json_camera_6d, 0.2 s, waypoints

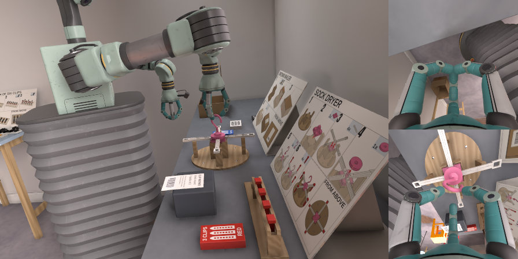R 75 -58 956, 12 94 31, 62 17 -76, 39, tips 0 -28 146, 24 14 146, -24 14 147. L -102 -49 1241, 13 94 30, 13 29 -95, 0, tips 0 8 133, 7 -3 133, -7 -3 133. Base. Camera 431, -12 -94 -31
{"right": {"position": [0.075, -0.058, 0.956], "rotation": [0.774, -0.281, 0.567, 0.622, 0.171, -0.764], "gripper": 0.039, "thumb": [0.000, -0.028, 0.146], "index": [0.024, 0.014, 0.146], "middle": [-0.024, 0.014, 0.147]}, "left": {"position": [-0.102, -0.049, 1.241], "rotation": [0.983, -0.159, 0.088, 0.131, 0.288, -0.949], "gripper": 0.000, "thumb": [0.000, 0.008, 0.133], "index": [0.007, -0.003, 0.133], "middle": [-0.007, -0.003, 0.133]}, "base": [0.000, 0.000, 0.000]}

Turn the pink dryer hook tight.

{"right": {"position": [0.082, -0.041, 0.960], "rotation": [0.494, -0.331, 0.804, 0.861, 0.058, -0.505], "gripper": 0.040, "thumb": [0.000, -0.028, 0.146], "index": [0.024, 0.014, 0.146], "middle": [-0.024, 0.013, 0.146]}, "left": {"position": [-0.101, -0.049, 1.241], "rotation": [0.983, -0.158, 0.088, 0.131, 0.288, -0.949], "gripper": 0.000, "thumb": [0.000, 0.005, 0.131], "index": [0.002, -0.001, 0.130], "middle": [-0.002, -0.002, 0.131]}, "base": [0.000, 0.000, 0.000]}
